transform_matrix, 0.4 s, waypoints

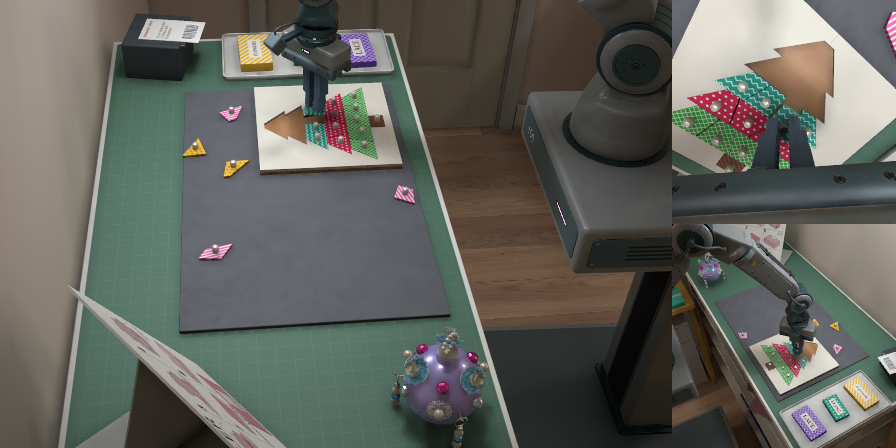R 524 -145 58, 0 0 -100, 71 -70 0, 9. Camera 600 1120 924, -7 -74 -67, -100 7 3
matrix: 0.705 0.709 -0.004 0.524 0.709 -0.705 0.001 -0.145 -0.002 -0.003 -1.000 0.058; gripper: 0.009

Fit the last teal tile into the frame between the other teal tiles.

matrix: 0.699 0.715 -0.007 0.526 0.715 -0.699 0.000 -0.149 -0.005 -0.005 -1.000 0.055; gripper: 0.006
